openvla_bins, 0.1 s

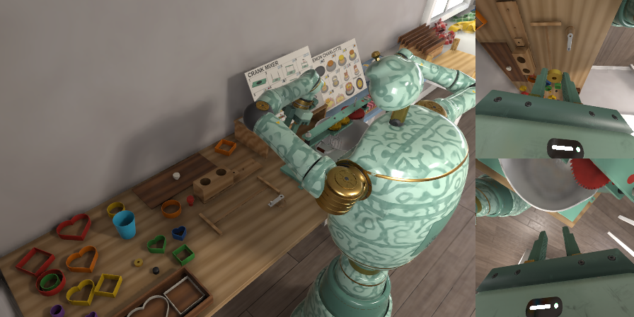R 608 -201 1512, -1 77 64, 4 -63 77, 31. L 181 -87 1367, -32 82 48, 47 57 -67, 28. Base. Camera 1943, 0 -76 -65

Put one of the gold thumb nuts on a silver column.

128 128 128 128 128 128 71 128 128 128 128 128 128 1 128 115 128
